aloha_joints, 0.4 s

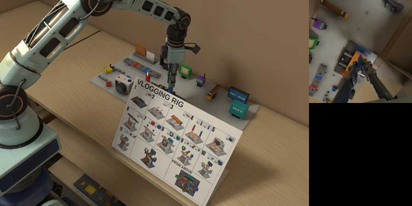R joints 17 48 0 73 0 59 -152, 611 -177 159, 0 0 -100, -71 -71 0, 19. Torso joints 420. Base. Camera -198 -658 912, 60 41 -69, 61 -79 5
[0.296, 0.833, 0.000, 1.282, 0.000, 1.024, -2.653, 0.13, 0.420, 0.000, 0.000, 0.000]

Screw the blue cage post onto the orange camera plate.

[0.298, 0.841, 0.000, 1.280, 0.000, 1.019, -2.654, 0.00, 0.420, 0.000, 0.000, 0.000]
